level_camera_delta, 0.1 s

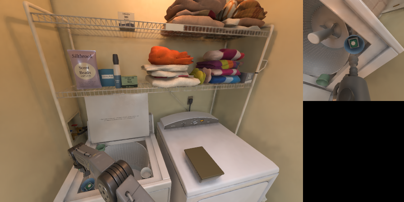R -412 655 431, 0 100 0, -45 0 -89, 40. Base. Camera 730, 0 35 94, 100 0 0

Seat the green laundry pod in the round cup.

R500482500500500500500
